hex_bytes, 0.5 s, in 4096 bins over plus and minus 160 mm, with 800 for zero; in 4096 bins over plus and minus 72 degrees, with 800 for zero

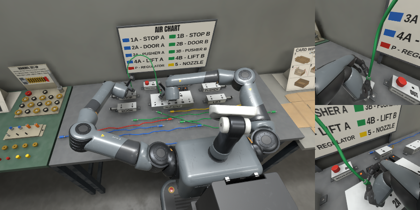R 1 802 750, -59 76 28, 61 20 76, 0, tips 13 35 106, 25 56 110, 6 46 63, -14 43 56. L -194 785 791, 49 75 45, 76 -11 -64, 2, tips 17 -33 108, 25 -56 109, 6 -46 63, -14 -43 57. Base. Camera 854, -2 77 64, 100 3 0

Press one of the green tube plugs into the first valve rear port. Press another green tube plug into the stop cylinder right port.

800800800800800800FFF8008008008008008008008008008008008007CF7D87F1800800800FFF800800800800800800800800800800800800800800800
